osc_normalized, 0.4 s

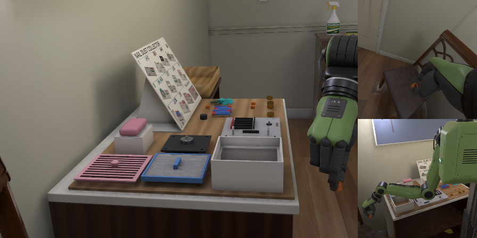R 558 -157 917, 0 0 -100, 100 -1 0, 3, tips 17 33 124, 16 58 125, 6 45 63, -10 43 55. Base. Camera 1222 6 1238, -77 -56 -30, -57 82 -6

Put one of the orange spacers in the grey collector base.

[-0.002, -0.004, -0.001, -0.004, 0.002, -0.017, 1.00, -0.007, -0.005, 0.003, 0.000, 0.000, 0.000, 0.000, 0.000, 0.000, 0.000, 0.000, 0.000, 0.001, 0.000, -0.365]
